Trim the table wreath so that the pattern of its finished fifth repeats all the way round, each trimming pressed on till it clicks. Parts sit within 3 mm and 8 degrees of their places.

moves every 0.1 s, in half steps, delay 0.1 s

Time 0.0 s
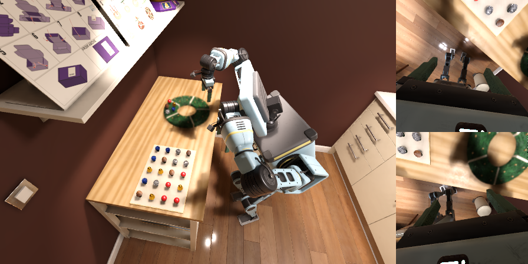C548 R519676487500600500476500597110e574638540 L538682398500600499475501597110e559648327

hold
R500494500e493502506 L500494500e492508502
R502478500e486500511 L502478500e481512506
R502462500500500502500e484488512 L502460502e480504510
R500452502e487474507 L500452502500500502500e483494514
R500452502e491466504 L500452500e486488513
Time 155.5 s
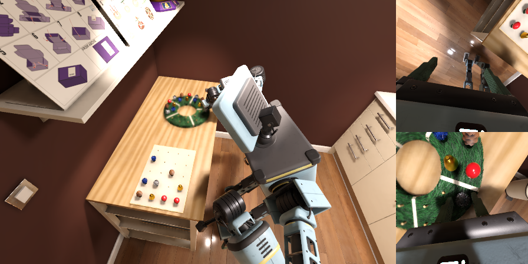C548 R526740534484593532586497551043e604656519 L526687299499600499483501599110e572658242

R485438478500494500500e509494496
R467452460500486500500
R449470438500480500500
R440486423500476500500
R434496415500474500500
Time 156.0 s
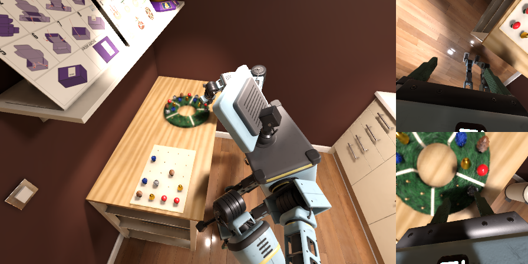C548 R519727525481593530581497559056e603655519 L527687299499600499483501599110e572658242

R431500414500474500500e421534525
R431500414500472500500e416542524
R430498412500472500500
R433498413500472500500
R432500411498474501500
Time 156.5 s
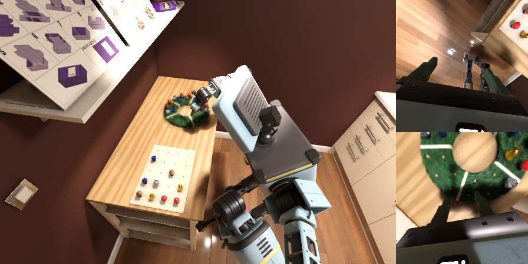C548 R501726501474593525564497577056e582664525 L526687299499600499483501599110e572657242

R433500413498474501500
R433500413500472500500
R431500414500472500500
R430498412500474500500
R432498411500474500500
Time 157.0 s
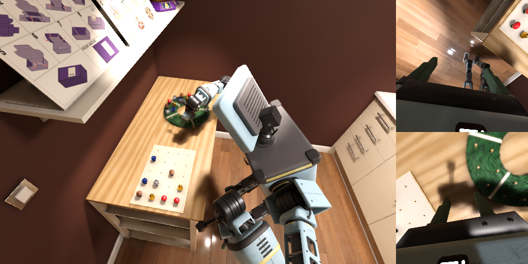C548 R483727477469594516543498590056e554679523 L527687299499600499483501599110e572658242

R434498410498472501500
R432498411498472501500e411532446
R433498413500472500500
R433498413500472500500
R432500411498474501500
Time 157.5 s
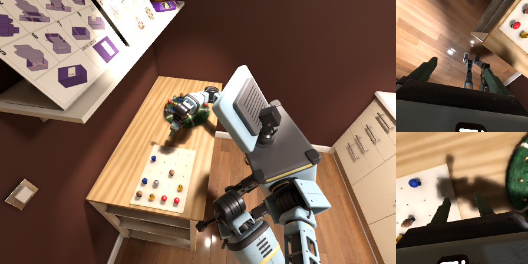C548 R464726454467594508519499598056e528690509 L526687299499600499483501599110e572658242

R433502413498474501500
R433504413499474503500
R435510414501474502500
R441522420500476500500
R448534430498478501500
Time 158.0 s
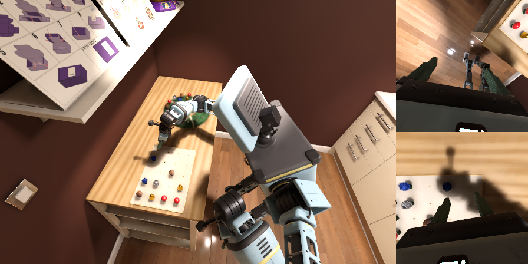C548 R446728430466594499494499600056e510694489 L526687299499600499483501599110e572658242

R465540455498484501500
R480540478
R493526495
hold
hold
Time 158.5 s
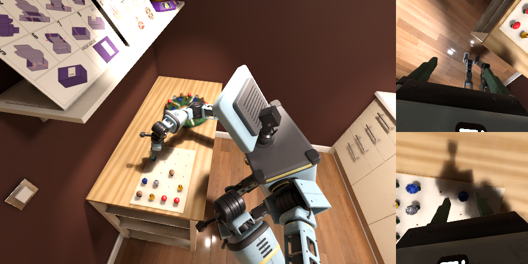C548 R438737419467594494483500598056e505698479 L526687299499600499483501599110e572658242

R500500500
R500504500
R500520500
R500536500
R500548500
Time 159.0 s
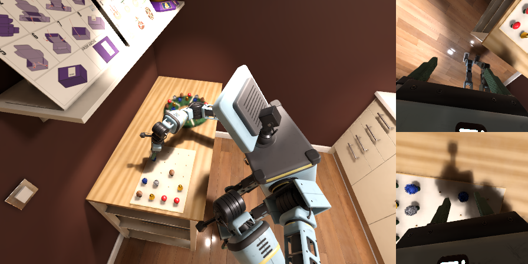C548 R438738419467594494483500598056e506698480 L526687299499600499483501599110e572658242

R500552500
R500542500
R500526500501498502460
R500512500500498500460
R500506500500500500460
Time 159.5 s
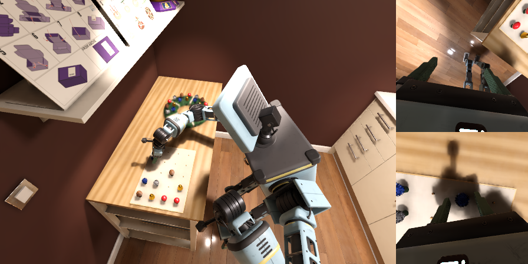C548 R438749419466594494482500598051e507703479 L526687299499600499483501599110e572658242

R500502500500500500463
R500502500500500500500
hold
R500496500
R500476500
R501448502
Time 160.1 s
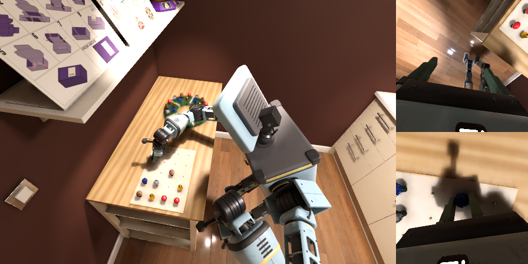C548 R438750419466594494482500598030e507703480 L527687299499600499483501599110e572658242

R505424506500502500500
R512410514500504500500
R520418532500508500500
R530438548500514500500
R544464567500520500500
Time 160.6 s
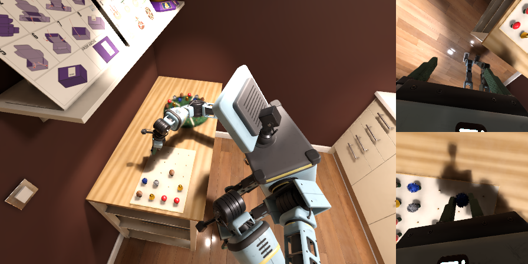C548 R440731422466594495485500599030e507695483 L526687299499600499483501599110e572658242

R553484581499522498500
R558498590499524498500
R561502593499526498500
R561502593500526500500
R561502593502526499500
